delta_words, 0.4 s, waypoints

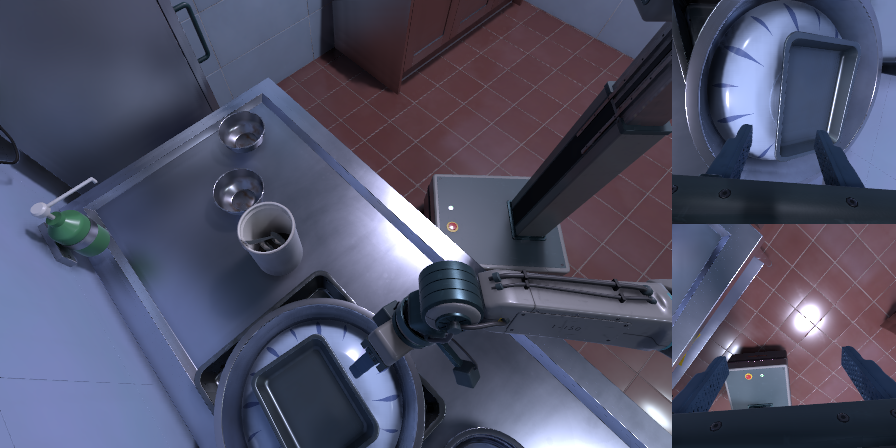R -92 547 949, 0 100 0, 7 0 100, 110. L 32 620 51, -42 86 -27, -72 -50 -48, 60. Camera 847, -4 90 43, 100 4 0

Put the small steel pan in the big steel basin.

R right 0 tipaway 0 L right 10 up 22 away 6 tipaway 1 tipright 2
